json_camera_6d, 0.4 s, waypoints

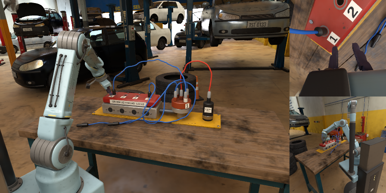R -222 -33 1224, 29 78 56, 49 37 -79, 34. Base. Camera 529, -5 -94 -33
{"arm": {"position": [-0.222, -0.033, 1.224], "rotation": [0.819, -0.505, 0.272, 0.492, 0.375, -0.786], "gripper": 0.034}, "base": [0.000, 0.000, 0.000]}

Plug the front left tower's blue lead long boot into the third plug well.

{"arm": {"position": [-0.205, -0.011, 1.189], "rotation": [0.928, -0.226, 0.296, 0.368, 0.428, -0.825], "gripper": 0.038}, "base": [0.000, 0.000, 0.000]}
